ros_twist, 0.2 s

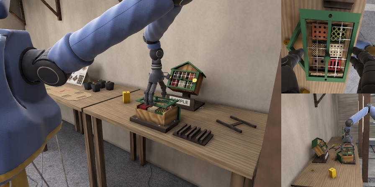R 382 -648 140, 0 -2 -100, -85 52 -1, 131, tips 0 -79 177, 15 75 178, -15 74 178. Base. Camera -648 -688 480, 95 12 -28, 13 -99 -1

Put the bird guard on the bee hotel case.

twist: {linear: {x: -0.002, y: 0.014, z: -0.017}, angular: {x: 0.00, y: 0.00, z: -0.02}}
gripper: {position: 0.116}
thumb: {thumb_x: 0.000, thumb_y: 0.000, thumb_z: 0.000}
index: {index_x: 0.000, index_y: 0.000, index_z: 0.000}
middle: {middle_x: 0.000, middle_y: 0.000, middle_z: 0.000}
cmd_vel: {linear: {x: 0.000, y: 0.000}, angular: {z: 0.00}}
